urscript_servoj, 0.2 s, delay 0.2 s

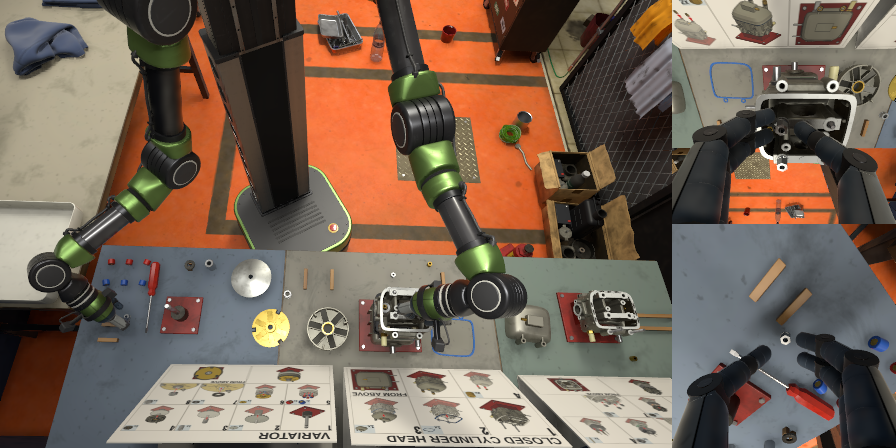R joints 67 11 82 40 -90 95, 324 -618 50, 0 0 -100, -94 -33 0, 25, tips 0 -22 145, 12 20 147, -12 20 147. L joints -13 58 37 38 -108 75, 708 13 252, 0 1 -100, -58 -82 -1, 20, tips 0 19 145, 12 -18 146, -12 -18 146. Torso joints 712. Base. Camera 740 -253 1080, -34 23 -91, 48 88 4
servoj([1.1776, 0.1959, 1.4317, 0.7005, -1.5758, 1.6511]) # right
rq_move(204) # right
set_thumb([0.000, -0.022, 0.145]) # right
set_index([0.012, 0.020, 0.147]) # right
set_middle([-0.012, 0.020, 0.147]) # right
servoj([-0.2213, 1.0108, 0.6428, 0.6653, -1.8850, 1.3160]) # left
rq_move(216) # left
set_thumb([0.000, 0.019, 0.145]) # left
set_index([0.012, -0.018, 0.146]) # left
set_middle([-0.012, -0.018, 0.146]) # left
set_torso([0.712])
set_base([0.000, 0.000, 0.0000])

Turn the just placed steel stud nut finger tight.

servoj([1.1776, 0.1969, 1.4295, 0.7005, -1.5752, 1.6507]) # right
rq_move(202) # right
set_thumb([0.000, -0.022, 0.146]) # right
set_index([0.012, 0.021, 0.147]) # right
set_middle([-0.012, 0.021, 0.147]) # right
servoj([-0.2240, 0.7617, 1.1169, 0.6056, -1.5179, 2.1327]) # left
rq_move(215) # left
set_thumb([0.000, 0.019, 0.146]) # left
set_index([0.012, -0.018, 0.147]) # left
set_base([0.000, 0.000, -0.0006])
